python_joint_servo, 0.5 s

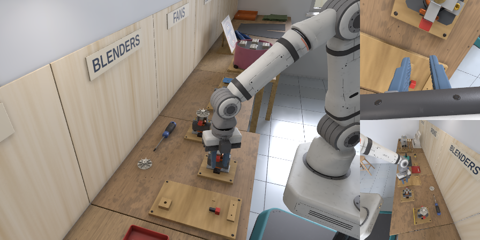R joints -43 15 116 0 49 94, 383 301 117, 0 -1 -100, -78 -63 1, 28. Torso joints 386. Camera 185 915 695, 41 -73 -55, -87 -49 0
arm.servo_j([-0.751, 0.256, 2.028, -0.003, 0.863, 1.648])
arm.gripper.move(0.028)
torso.move(0.386)

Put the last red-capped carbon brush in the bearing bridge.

arm.servo_j([-0.923, 0.379, 1.963, -0.003, 0.802, 1.013])
